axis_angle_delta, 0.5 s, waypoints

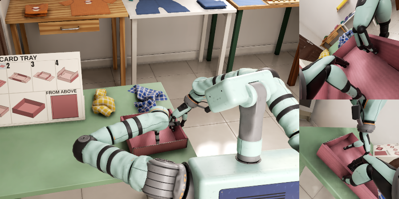R 572 68 30, 0 -1 -100, -12 99 -1, 16, tips 13 31 104, 18 60 107, 4 60 107. L 551 177 14, 4 -7 -100, -98 -19 -2, 81, tips 13 11 103, 18 -88 105, 3 -90 105. Base. Camera -542 397 972, 81 -15 -57, -16 -99 3

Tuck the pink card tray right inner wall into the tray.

right position: 0.1 0.3 0.2; rotation: 0.19 0.96 0.22 0.1; gripper: 0.0; thumb: 0.5 3.5 -2.1; index: -0.2 -3.3 -1.3; middle: 0.0 -1.6 -0.7
left position: -0.1 0.0 -1.1; rotation: -0.33 0.94 0.07 2.7; gripper: 7.2; thumb: 0.0 0.0 0.0; index: 0.0 -0.1 -0.1; middle: -0.1 1.0 0.3
base: 0.0 0.0 0.0
